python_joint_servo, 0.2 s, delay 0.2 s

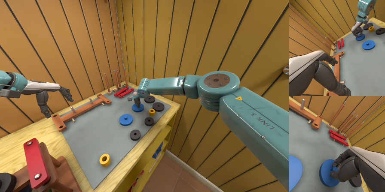R joints 107 7 -118 60 78 -43 54, 688 -37 40, 0 0 -100, 98 21 0, 11, tips 15 32 124, 22 58 126, 4 58 125. L joints 136 66 -114 109 92 -58 22, 539 297 204, 0 0 -100, -93 37 0, 86, tips 15 4 124, 21 -96 127, 5 -98 125. Torso joints 226. Base. Head -8 36. Camera 189 -12 476, 80 -11 -59, -14 -99 0
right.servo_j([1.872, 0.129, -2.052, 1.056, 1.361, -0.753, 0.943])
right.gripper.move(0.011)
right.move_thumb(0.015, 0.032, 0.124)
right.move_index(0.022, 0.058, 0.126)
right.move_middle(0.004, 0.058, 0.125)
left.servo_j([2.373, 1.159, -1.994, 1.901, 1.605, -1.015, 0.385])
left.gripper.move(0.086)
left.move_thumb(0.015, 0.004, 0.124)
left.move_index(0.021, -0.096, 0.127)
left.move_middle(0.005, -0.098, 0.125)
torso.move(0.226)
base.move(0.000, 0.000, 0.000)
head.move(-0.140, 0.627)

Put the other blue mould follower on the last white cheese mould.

right.servo_j([1.882, 0.133, -2.045, 1.062, 1.368, -0.762, 0.936])
right.gripper.move(0.000)
right.move_thumb(0.016, 0.039, 0.122)
right.move_index(0.021, 0.053, 0.124)
right.move_middle(0.004, 0.056, 0.124)
left.servo_j([2.357, 1.131, -1.994, 1.910, 1.581, -0.999, 0.428])
left.gripper.move(0.077)
left.move_thumb(0.015, -0.004, 0.124)
left.move_index(0.021, -0.096, 0.125)
left.move_middle(0.005, -0.089, 0.125)
